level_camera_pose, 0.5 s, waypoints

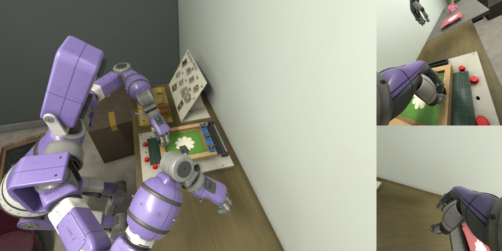R 75 631 283, 0 100 0, 98 0 -19, 46, tips 15 17 125, 21 77 126, 4 77 126, -13 77 122. L -132 743 629, 0 100 0, -69 0 73, 18, tips 15 -29 124, 24 -61 126, 6 -62 125, -10 -43 56. Base. Camera 822, 0 71 71, 100 0 0
R519658321500600500598500481046t500500500i500500500m500500500r500500500 L467686407500600500431500573018t500500500i500500500m500500500r500500500 B500500500

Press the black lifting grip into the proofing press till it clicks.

Ri500499500r500499500 L467689407500600500431500573003t506461481i496522491m499519491
